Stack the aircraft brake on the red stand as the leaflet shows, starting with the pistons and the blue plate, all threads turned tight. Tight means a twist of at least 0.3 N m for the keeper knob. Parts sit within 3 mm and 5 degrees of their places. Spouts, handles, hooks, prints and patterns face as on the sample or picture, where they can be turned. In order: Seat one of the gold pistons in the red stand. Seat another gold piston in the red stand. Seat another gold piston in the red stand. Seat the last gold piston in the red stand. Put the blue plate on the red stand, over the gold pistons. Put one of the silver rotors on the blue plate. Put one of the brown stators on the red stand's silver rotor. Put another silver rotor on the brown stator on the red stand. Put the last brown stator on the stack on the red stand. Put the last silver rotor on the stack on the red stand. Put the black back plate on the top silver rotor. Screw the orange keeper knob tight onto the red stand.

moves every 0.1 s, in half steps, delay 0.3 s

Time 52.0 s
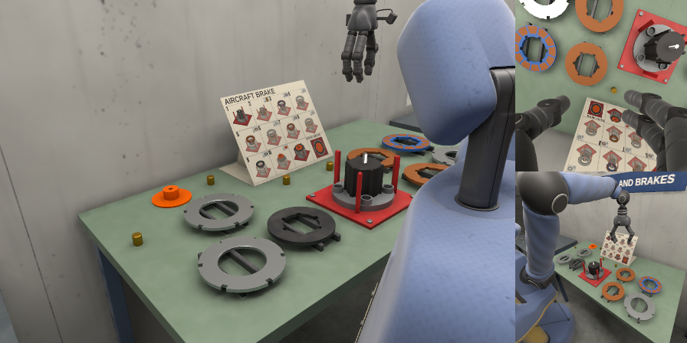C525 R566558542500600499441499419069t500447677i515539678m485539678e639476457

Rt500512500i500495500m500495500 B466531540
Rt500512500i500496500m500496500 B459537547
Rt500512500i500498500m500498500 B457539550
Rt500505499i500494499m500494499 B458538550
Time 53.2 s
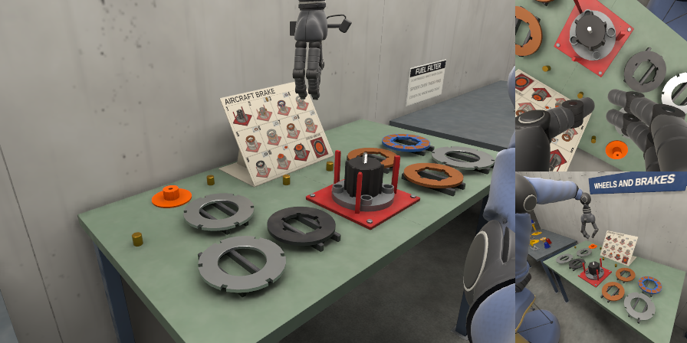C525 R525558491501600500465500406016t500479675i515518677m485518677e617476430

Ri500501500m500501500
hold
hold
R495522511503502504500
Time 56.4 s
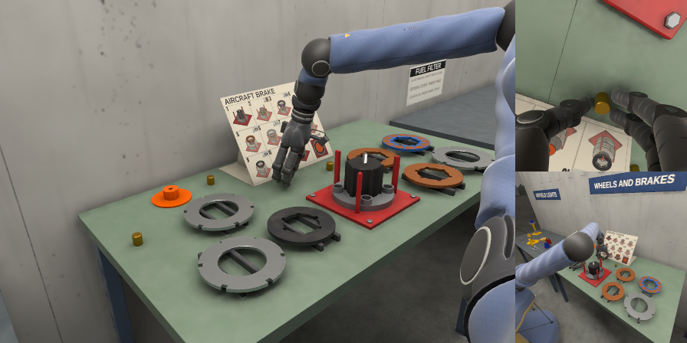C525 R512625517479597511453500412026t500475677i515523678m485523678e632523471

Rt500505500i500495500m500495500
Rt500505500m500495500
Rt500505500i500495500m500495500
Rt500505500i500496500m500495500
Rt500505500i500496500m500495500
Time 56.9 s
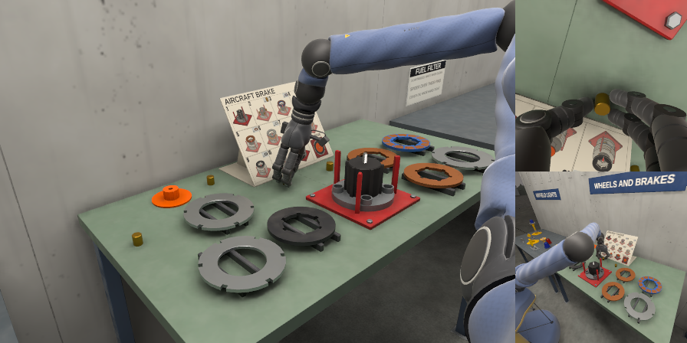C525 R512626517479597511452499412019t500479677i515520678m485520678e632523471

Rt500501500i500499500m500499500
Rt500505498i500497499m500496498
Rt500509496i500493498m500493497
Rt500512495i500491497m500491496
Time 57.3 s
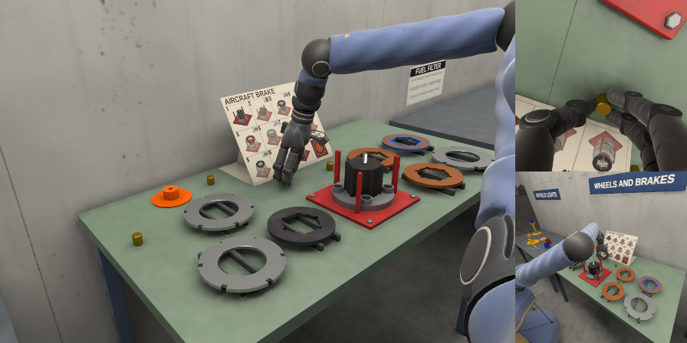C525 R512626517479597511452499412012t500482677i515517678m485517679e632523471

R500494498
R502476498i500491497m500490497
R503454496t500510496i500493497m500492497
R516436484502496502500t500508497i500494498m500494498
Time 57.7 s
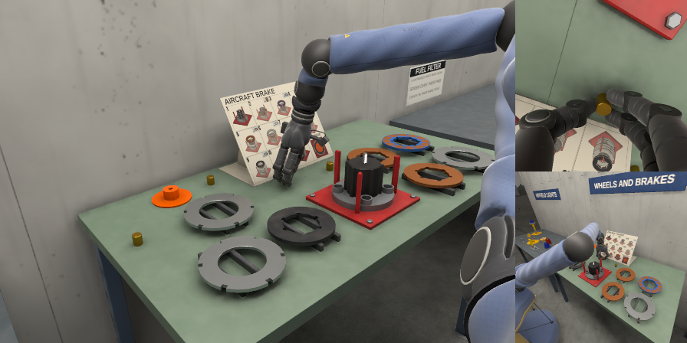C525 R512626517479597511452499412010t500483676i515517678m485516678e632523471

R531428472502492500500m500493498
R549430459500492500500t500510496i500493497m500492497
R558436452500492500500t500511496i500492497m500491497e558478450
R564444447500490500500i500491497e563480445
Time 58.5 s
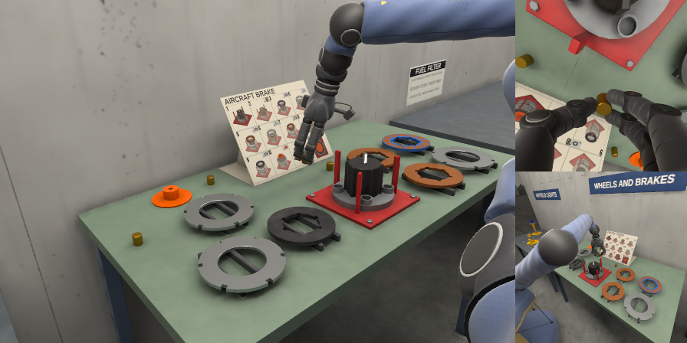C525 R526603505477597510460500408010t500484676i515516678m485516678e647514456

R555476455500492500500
R538500467498494498500
R523518479498496498500
R509516491
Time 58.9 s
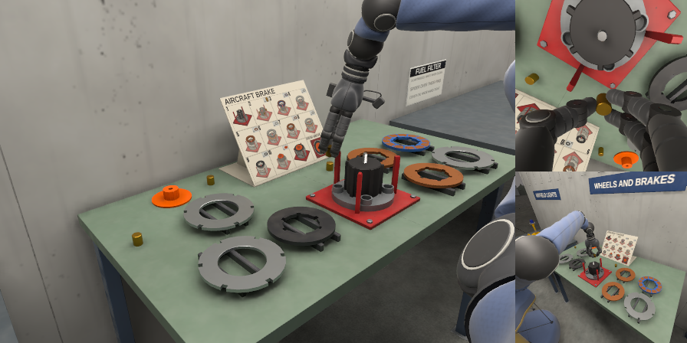C525 R540595493476597509466501406010t500484676i515516678m485516678e661512443

hold
hold
hold
hold
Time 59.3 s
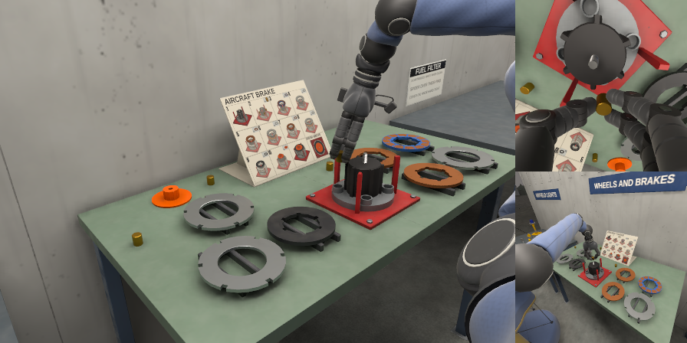C525 R545598490476597508468500405010t500484676i515516678m485516678e667514439

hold
R500498498
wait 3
R498522500
R498548502
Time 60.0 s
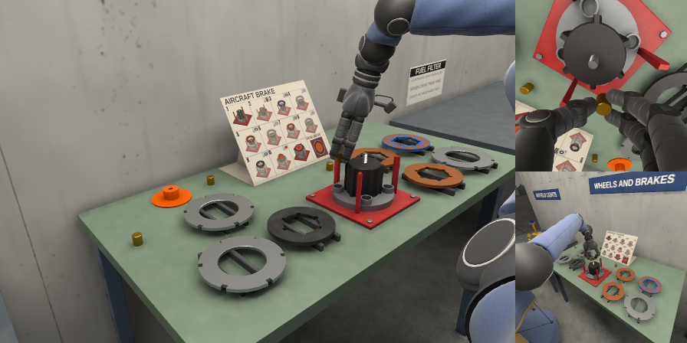C525 R544598490477597508468500405010t500484676i515516678m485516678e667514439

R498556502500498500500
R500550500
R500540498
R500530498
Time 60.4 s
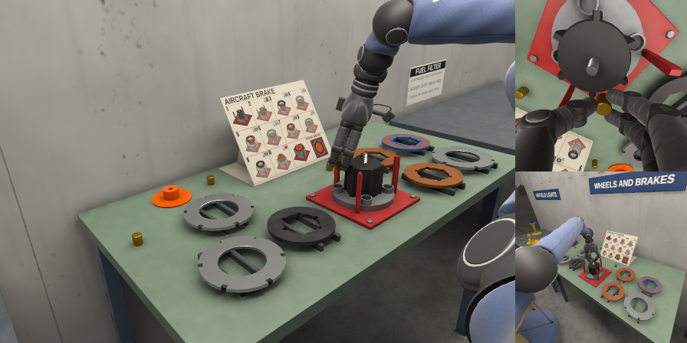C525 R544605490477597507469500405010t500484676i515516678m485516678e667517442

R502516498
hold
hold
hold
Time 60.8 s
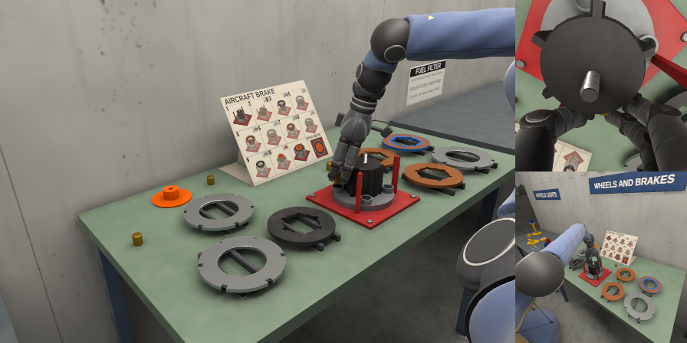C525 R544613490477597507469500405010t500484676i515516678m485516678e667521445

R500502498500500498500
R497508496
R497512496
R500510498
R502506498
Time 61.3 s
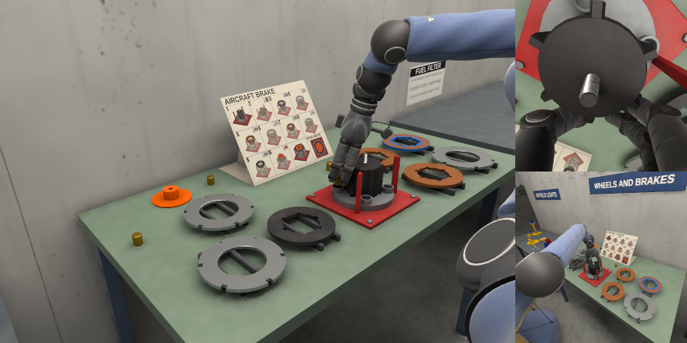C525 R544614490477597507469500405010t500484676i515516678m485516678e667521445

hold
hold
Rt500506498i500496499m500496499
Rt500499500i500499500m500499500
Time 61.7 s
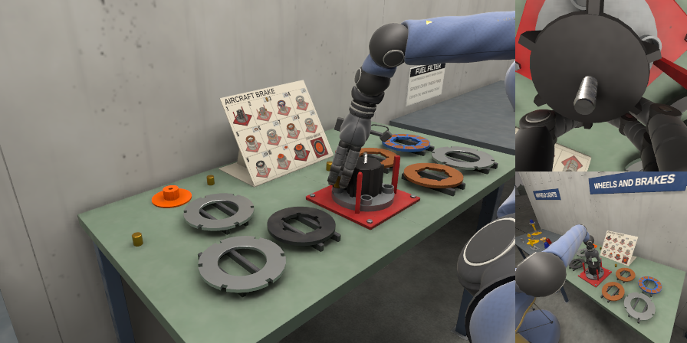C525 R544616490477597507469500405010t500483676i515516678m485515678e667522446

R500504498t500498500i500502500m500502500
Rt500497500i500503500m500503500
Rt500497500i500505501m500504500
Rt500494500i500507501m500507500
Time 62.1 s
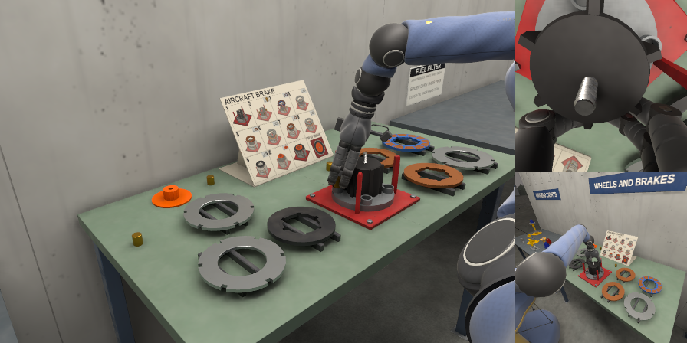C525 R544616490477597507469500405011t500482677i515516677m485516678e667522446

Ri500509502
Rt500497500i500509502m500504500
Ri500503501m500501500
Ri500499500
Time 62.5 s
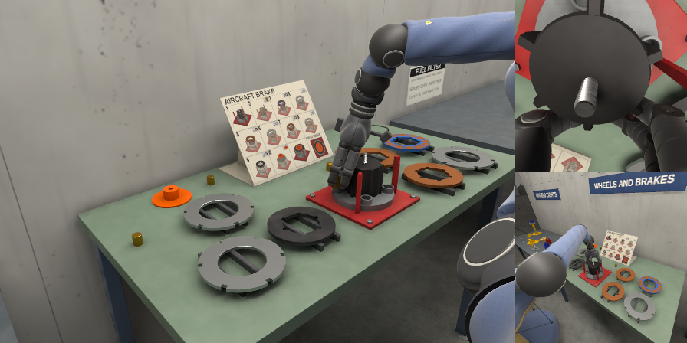C525 R544616490477597507469500405020t500477677i515519677m485521678e667522446

hold
hold
R500488498
R500474498
R502464498499496494500e483472492
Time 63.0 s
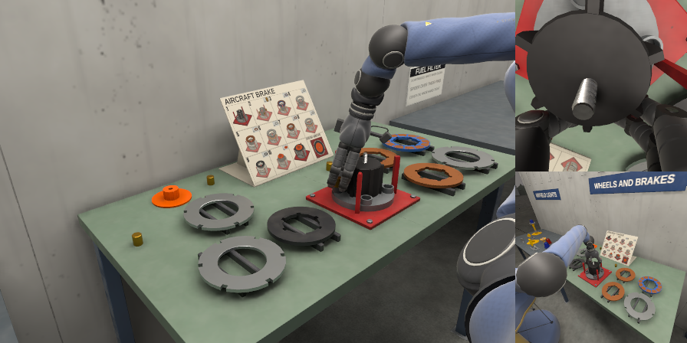C525 R544617490477597507469500405026t500475677i515524678m485523678e667522447

R500460498500488484500
R495468491501484476500
R489486477502482471500
R488498471502484471500
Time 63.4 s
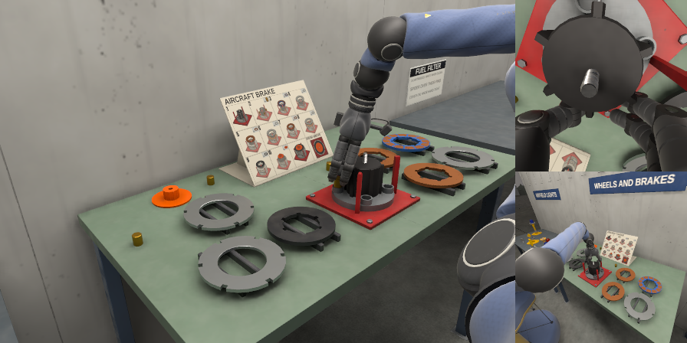C525 R544612490479597507470500404026t500475677i515524678m485523678e665519445

R490500469501484474500
R492502473499486480500
R498508486
R501510496
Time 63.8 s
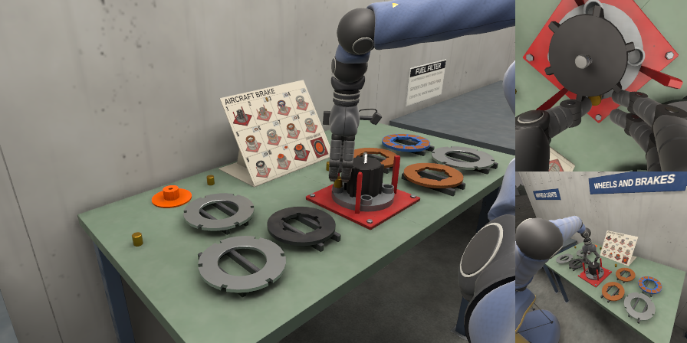C525 R543609486500600506484506401026t500475677i515524678m485523678e649505446

R504510497500500500500
R502510498
R500514498
R502514498
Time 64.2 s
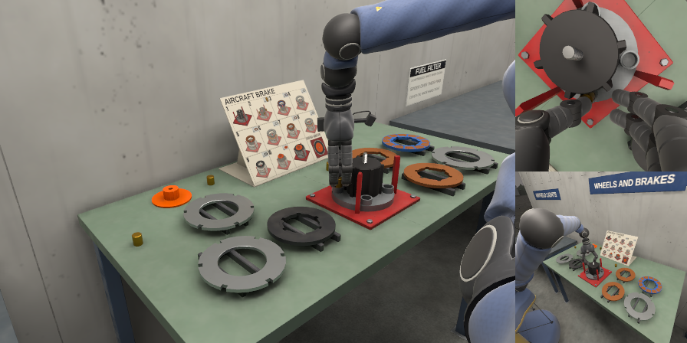C525 R542611484506600506490507401025t500476677i515524678m485523678e640500448

hold
hold
hold
R503508492t500503500
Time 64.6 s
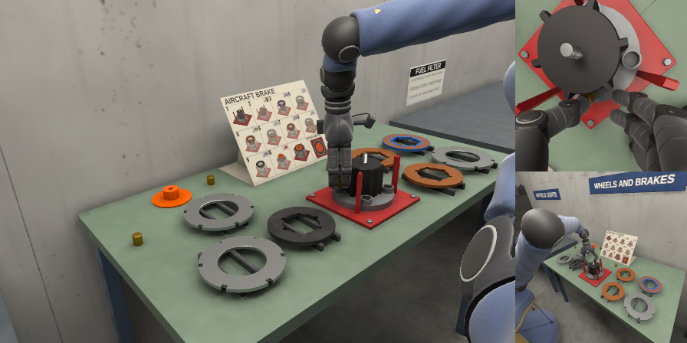C525 R542612484506600507490508401028t500473677i515524678m485523678e640500448

R503510490
R503514490t500505499
R503518494t500506499
R503522494t500507499
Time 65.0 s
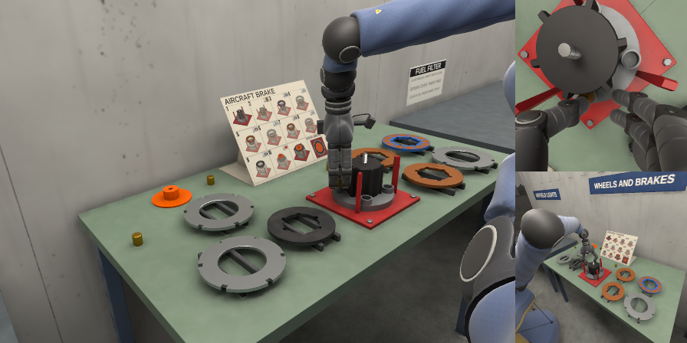C525 R542612483506599508490508401029t500472677i515524678m485523678e640500448

R503524494t500508499
R503530494t500509499
R503532494
R503532494t500510499
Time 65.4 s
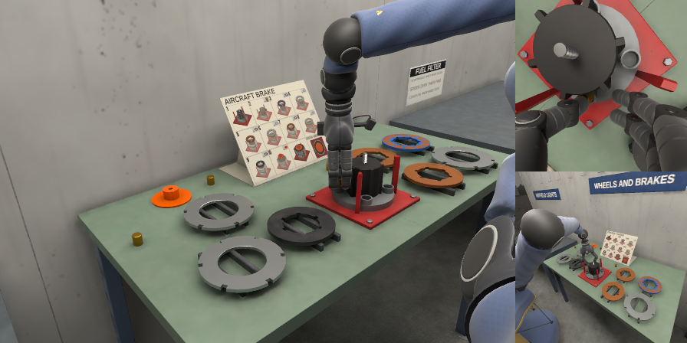C525 R542613483506599509490510401030t500472677i515524678m485523678e640500448

R503532494t500510499
Rt500511499
hold
R503528492t500511499
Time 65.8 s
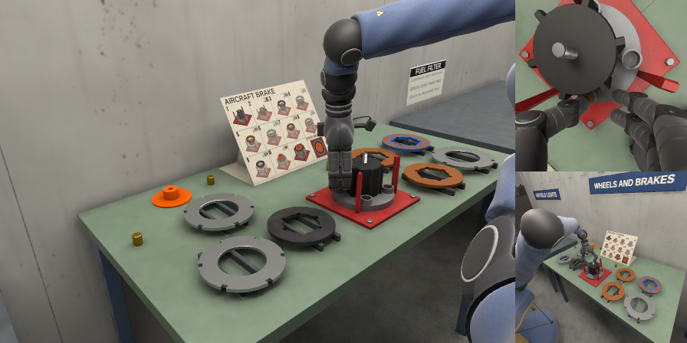C525 R542613483506599511490512401029t500472676i515524678m485523678e640500449

R503508494t500510499
R503490492
R501474494
R501462496t500498500
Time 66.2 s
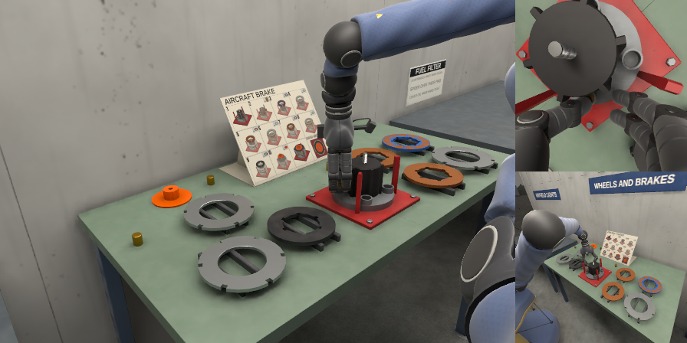C525 R542614483506599510490511401025t500476676i515524678m485523678e640501449

R500472498t500493501
R500488502t500492501
R501498504
hold
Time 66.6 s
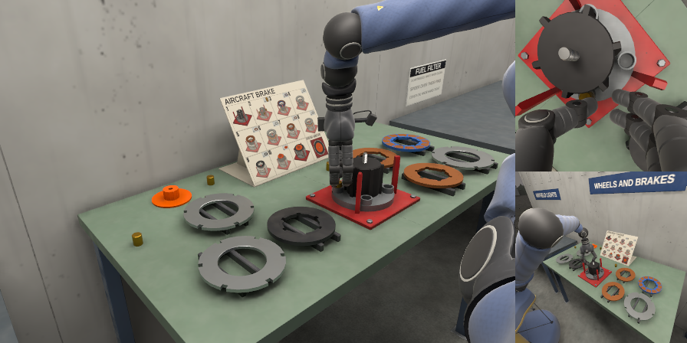C525 R543610482506600507490507401017t500484676i515524678m485523678e641500447

R500504500
R502508498
R502512498
R500512498
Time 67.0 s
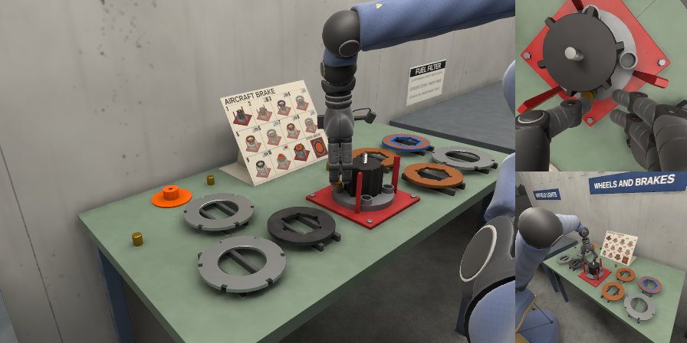C525 R542609483506600506490507401025t500476677i515524678m485523678e640499447

R500512498
R502510498
hold
hold
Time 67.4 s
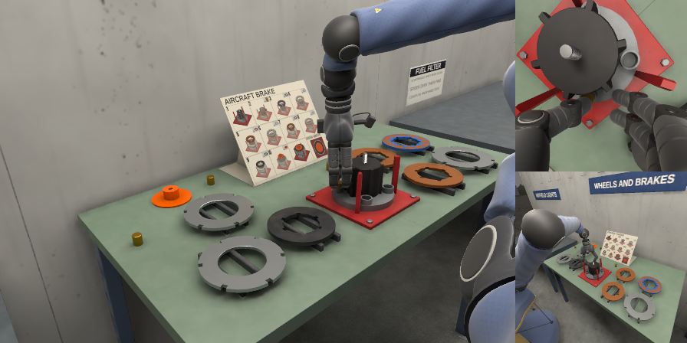C525 R542612483506600506490507401025t500476677i515524678m485523678e640500448

R500498498
hold
hold
R501498496
hold
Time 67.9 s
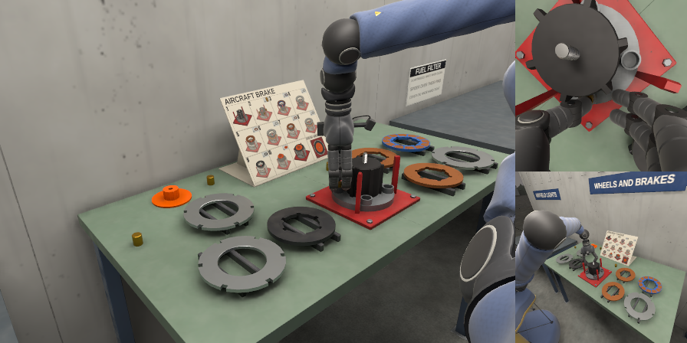C525 R542613483506600506490507401025t500476677i515524678m485523678e640501449

R501502496
R502506498
R502510498
R502514498t500499500
R502518498
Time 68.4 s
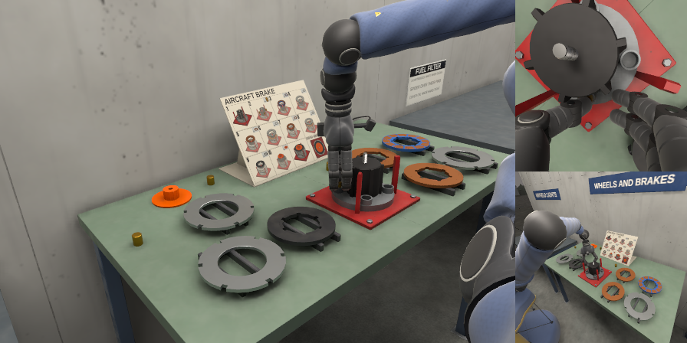C525 R542614483506600506490507401025t500476677i515524678m485523678e640502449

R502522498
Rt500498502
R501520496
Rt500497504
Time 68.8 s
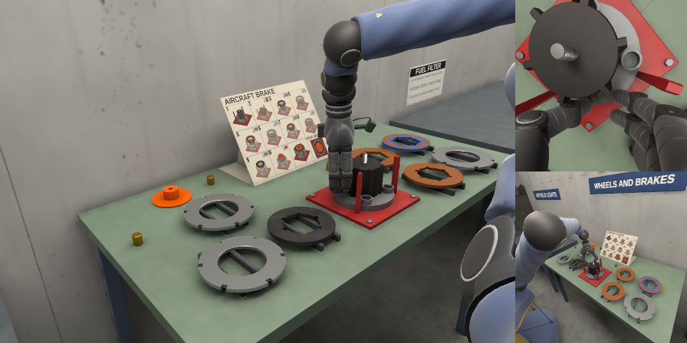C525 R543614483506600508490508401025t500476675i515524678m485523678e641502450

hold
R501518496
R501512496
R501502496t500496503
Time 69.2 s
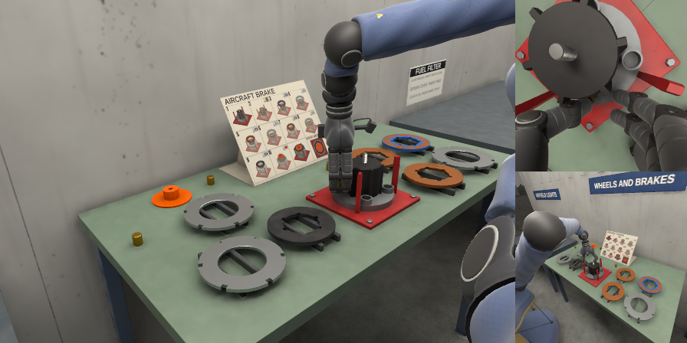C525 R543614483506599509489509401024t500477675i515524678m485523678e641502450

R502494498
R502488498496502501500t500496502
R501488506494514503500e502498500
R502490514495528505500t500501499e499488492
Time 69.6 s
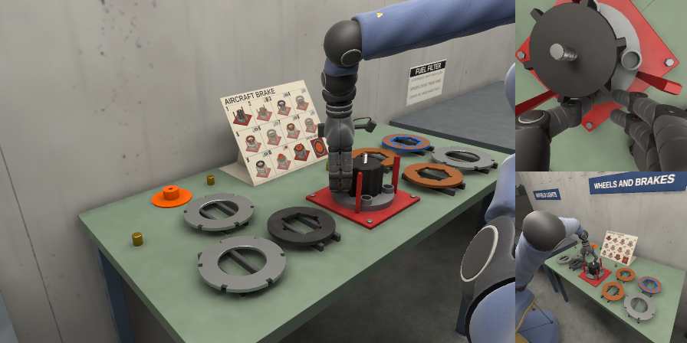C525 R543614483506599509490509401025t500477677i515524678m485523678e641502449

R503494520495532505500t500502498e498482486
R505496520495534507500e503496494
R505500520495534507500
R504506518497530506500
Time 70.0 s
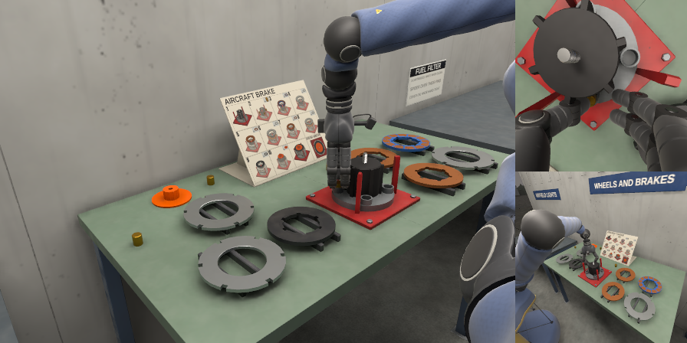C525 R543612485505600504479505402028t500473679i515524678m485523678e641500448

R504512512499520504500
R502516502
R499516496
R499512496
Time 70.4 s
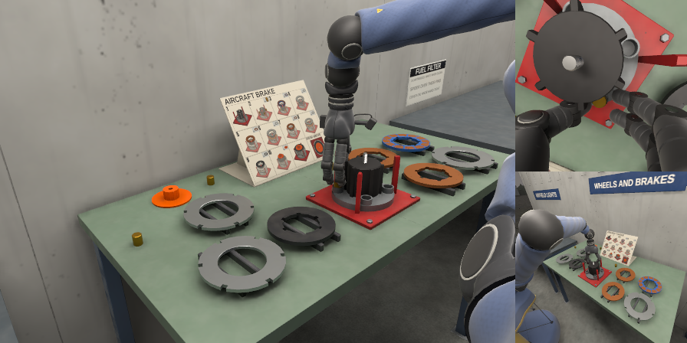C525 R543613489501600500456500410026t500475677i515524678m485523678e642501448

hold
hold
hold
Rt500506500i500494500m500495500
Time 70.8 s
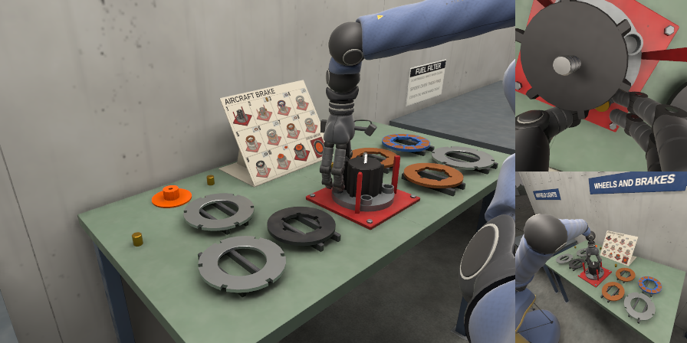C525 R543617490500600499453500412026t500475677i515524678m485523678e643504450

hold
Rt500506500i500494500m500495500
Rt500506500i500494500m500494500
Rt500501500i500494500m500495500
Ri500494500m500494500
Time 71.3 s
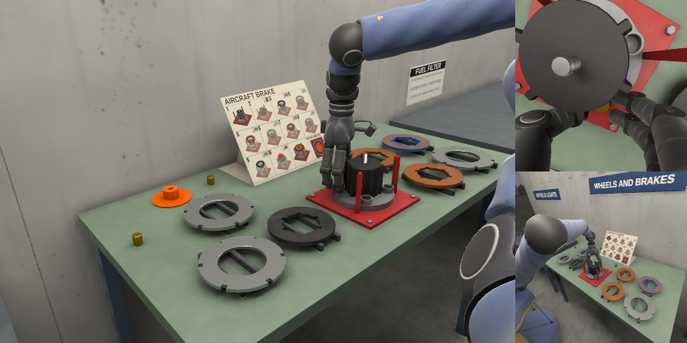C525 R543617490500600500453500412019t500479677i515520678m485520678e643504450

Ri500499499m500494500
Rm500498500
Rt500508497i500494498m500497498
Rt500512496i500491497m500494497
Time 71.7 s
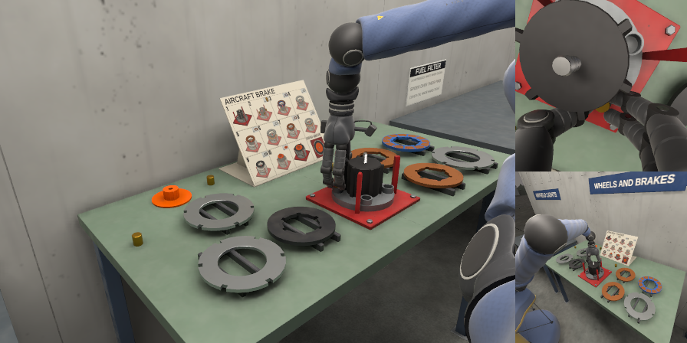C525 R543617490500600499453500412013t500480678i515515679m485514679e643504450

Rt500513496i500490497m500493497
R502494498m500493497
Rt500511496
Ri500489496m500492496
Rm500492497
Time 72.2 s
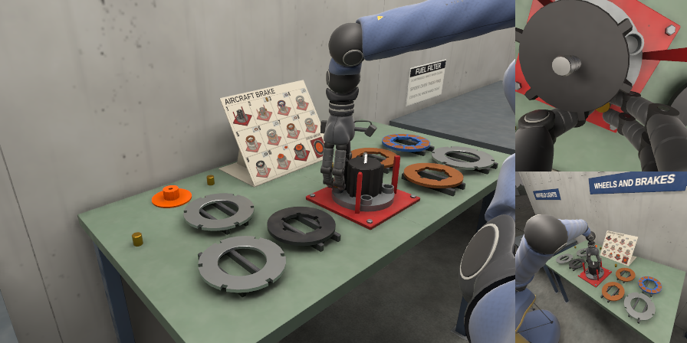C525 R543617490500600499453500412010t500482677i515515679m485513678e643504450

Rt500512495m500491496
Rt500513494i500487495m500490496
Rt500507498i500494498m500495498
Rt500499500i500499500m500499500
R500496498t500498500i500502500m500502500
Rt500497500i500503500m500503500
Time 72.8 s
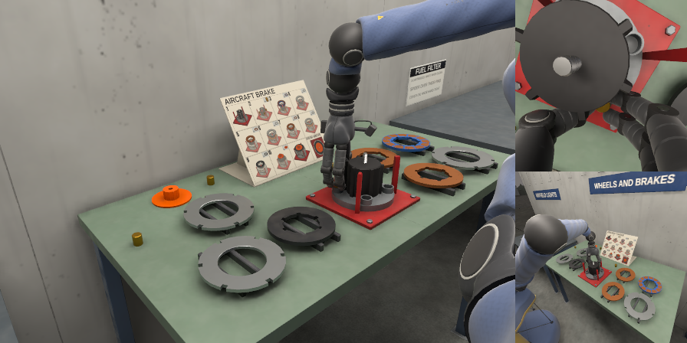C525 R543617490500600499453500412010t500482677i515515679m485514678e643504450

Rt500497500i500504500m500504500
Rt500493500i500508500m500509500
Rt500493499i500506499
Ri500504499m500505500
R502478498t500497499
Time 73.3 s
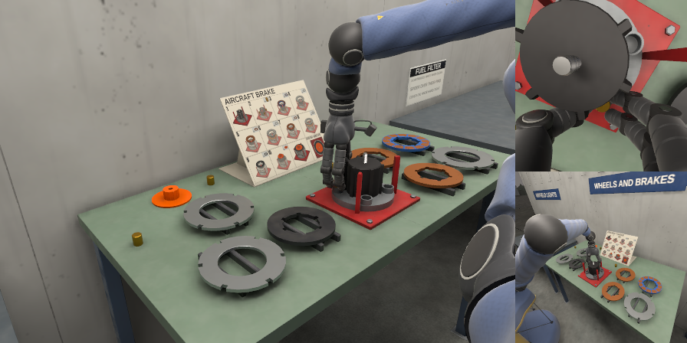C525 R543617490500600500453500412017t500478677i515519679m485517678e643504450

R502446498
R499414496
R499396496t500503500
R502394498i500499500
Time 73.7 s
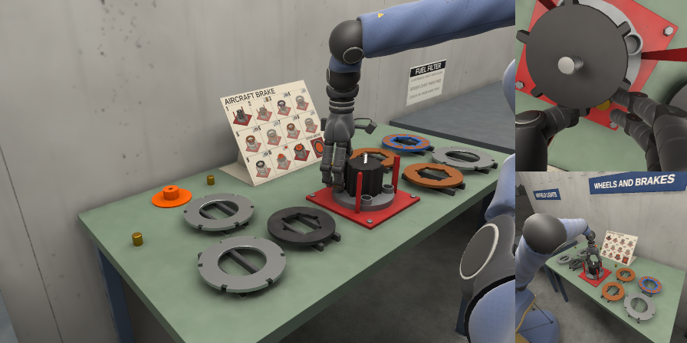C525 R543614490500600500453500412029t500472676i515524678m485523678e643503449

R502404498
R502430498e483464466
R500466498
hold
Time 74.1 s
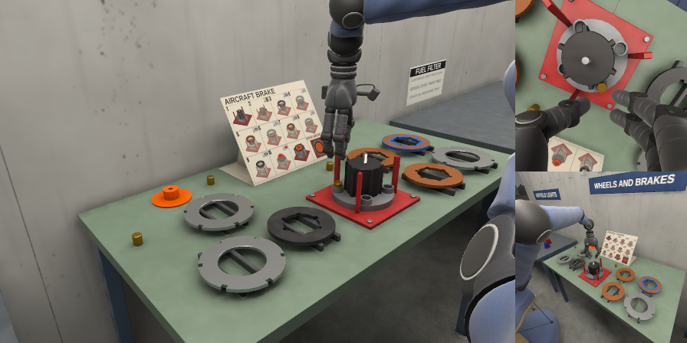C525 R543593490500600500453500412027t500474676i515523678m485523678e642494440

hold
hold
hold
hold
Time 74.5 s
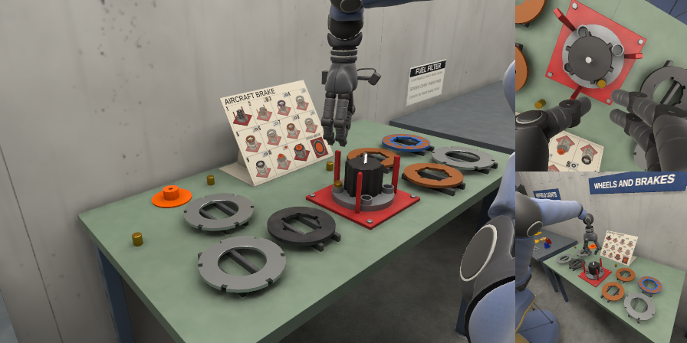C525 R543586490500600500453500412026t500475676i515523678m485523678e640489435

R501496496
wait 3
B499499501
B497495503
B496493504
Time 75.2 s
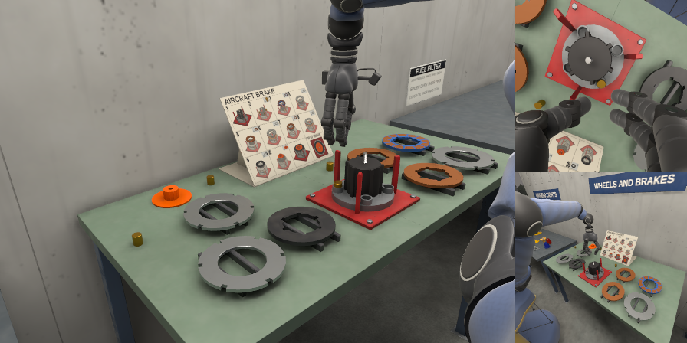C525 R543586490500600499453500412026t500475676i515523678m485523678e640489435

B497495503
hold
hold
hold
